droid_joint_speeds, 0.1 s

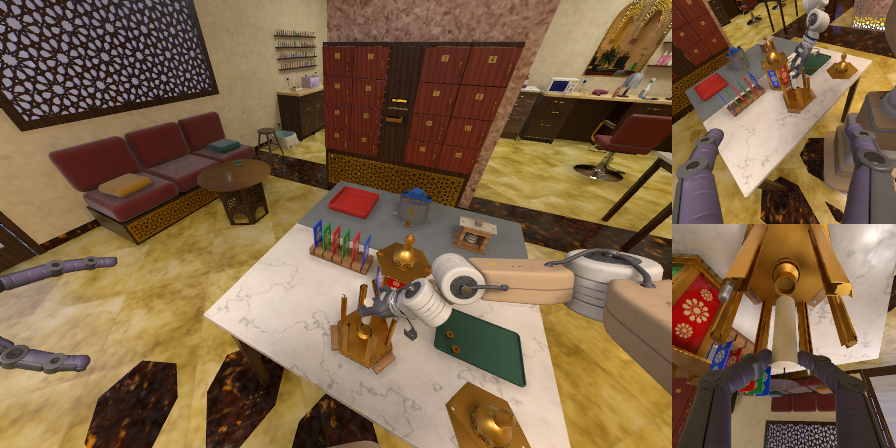R joints 63 39 -91 111 -44 -47 23, 429 -158 198, 52 24 -82, -41 91 0, 22, tips 0 -19 146, 0 20 146. L joints 7 75 27 122 -76 36 144, 322 301 480, 28 -78 -56, -96 -21 -19, 126, tips 0 75 146, 0 -74 147. Torso joints 685. Base. Camera 100 -11 766, 77 -12 -63, -15 -99 0

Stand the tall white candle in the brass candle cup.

[-0.21, 0.00, -0.12, -0.22, 0.55, 0.05, -0.47, 0.94, 0.000, 0.000, 0.000, 0.000, 0.000, 0.000, 0.00, 0.00, 0.00, 0.00, 0.00, 0.00, 0.00, 0.00, 0.000, 0.000, 0.000, 0.000, 0.000, 0.000, 0.000, 0.000, 0.000, 0.00]
